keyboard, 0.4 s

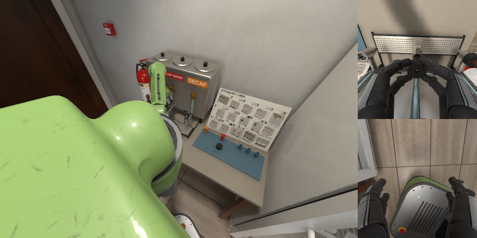R 288 1063 -180, 5 99 -14, -52 -9 -85, 126, tips 18 -74 147, 18 74 147, -18 74 147, -18 -74 147. L -88 546 673, 10 98 14, -86 2 51, 23, tips 19 18 146, 18 -20 146, -18 -17 146, -18 16 146. Base. Head 58 46. Camera 1499, 0 72 70, 100 0 0

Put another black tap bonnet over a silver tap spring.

L> f16 w1 x15
